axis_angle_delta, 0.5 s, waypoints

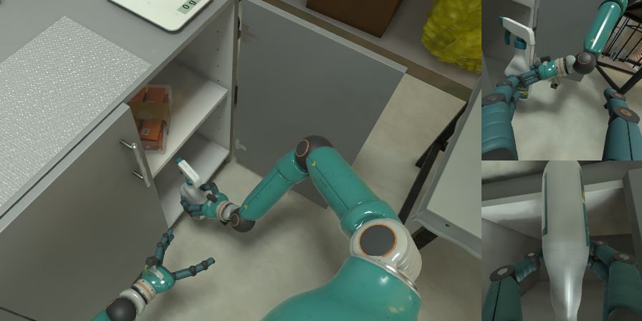R 687 -159 221, 85 13 -51, -15 99 0, 49, tips 0 -31 145, 12 36 146, -12 33 146. L 520 -22 338, 17 -96 -23, -94 -23 25, 126, tips 0 75 145, 12 -74 147, -12 -74 146. Camera 201 125 1408, 35 -35 -87, -65 -76 4

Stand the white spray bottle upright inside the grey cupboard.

right position: 10.5 0.2 0.9; rotation: -0.01 0.01 -1.00 3.9; gripper: 3.4; thumb: 0.0 2.9 -1.0; index: 0.0 -2.5 -0.7; middle: 0.0 -2.4 -0.6
left position: 0.0 0.0 0.0; rotation: -0.11 -0.86 -0.50 0.1; thumb: 0.0 0.0 0.0; index: 0.0 -0.1 0.0; middle: 0.0 0.0 0.0
